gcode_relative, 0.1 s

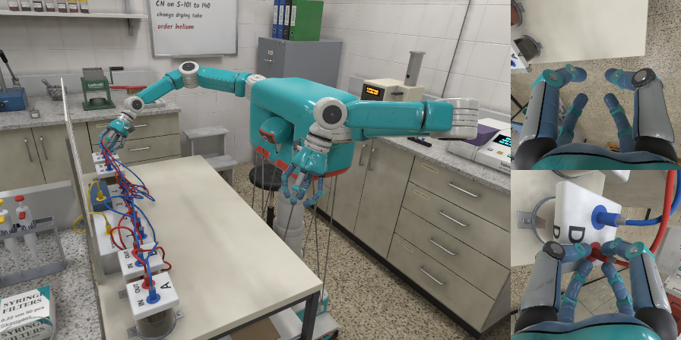R 670 -382 118, 64 30 -71, 72 -54 43, 22, tips 0 -16 122, 18 0 122, 0 19 122, -15 0 121. L 326 441 245, 30 1 -95, -80 -54 -26, 34, tips 0 24 123, 24 0 123, 0 -24 123, -24 0 123. Base. Camera 760 979 649, -45 -78 -44, -87 49 4

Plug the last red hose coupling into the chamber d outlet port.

T1 G91 G1 X0.0 Y0.0 Z0.0 A0.0 B0.0 C0.0 S36.7
T1 M100 (index) 1.6 0.0 0.9
T1 M100 (middle) 0.0 2.2 0.7
T2 G91 G1 X0.0 Y0.0 Z0.0 A0.0 B0.0 C0.0 S34.2
